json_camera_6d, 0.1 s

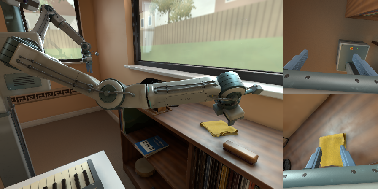R 343 93 587, 40 56 73, 19 73 -66, 44. L -466 -210 1303, 3 95 30, 53 24 -82, 110. Camera 355, -3 -95 -30
{"right": {"position": [0.343, 0.093, 0.587], "rotation": [0.899, -0.399, -0.182, 0.188, 0.725, -0.662], "gripper": 0.044}, "left": {"position": [-0.466, -0.210, 1.303], "rotation": [0.850, -0.183, 0.493, 0.525, 0.239, -0.817], "gripper": 0.110}}

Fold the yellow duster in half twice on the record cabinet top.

{"right": {"position": [0.344, 0.111, 0.595], "rotation": [0.899, -0.436, 0.032, 0.258, 0.469, -0.844], "gripper": 0.024}, "left": {"position": [-0.466, -0.210, 1.304], "rotation": [0.850, -0.184, 0.493, 0.525, 0.238, -0.817], "gripper": 0.110}}
